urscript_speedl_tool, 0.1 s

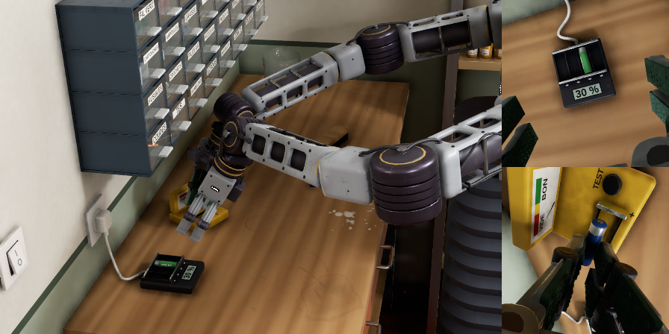R -161 954 1643, -41 91 -9, 72 27 -64, 13. L -148 881 1436, -48 87 12, 24 0 97, 112. Camera 1030, -2 47 88, 100 4 0

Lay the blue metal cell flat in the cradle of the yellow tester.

speedl(in_tool([0.006, 0.023, 0.027, 0.04, 0.01, -0.02]), a=5) # right
rq_move(239) # right
speedl(in_tool([0.000, 0.000, 0.000, 0.00, 0.00, 0.00]), a=5) # left
rq_move(0) # left
